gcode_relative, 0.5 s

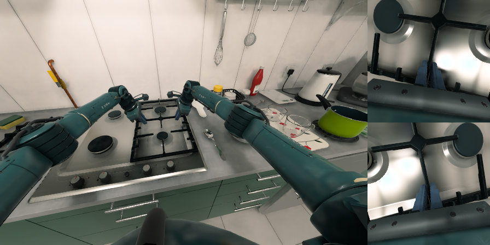R 693 -87 38, 22 35 -91, 97 1 23, 9. L 691 95 37, 22 -32 -92, -97 0 -24, 9. Base. Head -11 38. Camera 115 -16 452, 77 -15 -62, -19 -98 0

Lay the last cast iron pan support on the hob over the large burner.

T1 G91 G1 X0.4 Y0.9 Z-3.6 A-0.1 B0.1 C0.0 S44.1
T2 G91 G1 X0.0 Y-0.5 Z-2.5 A-0.2 B0.0 C0.2 S44.2
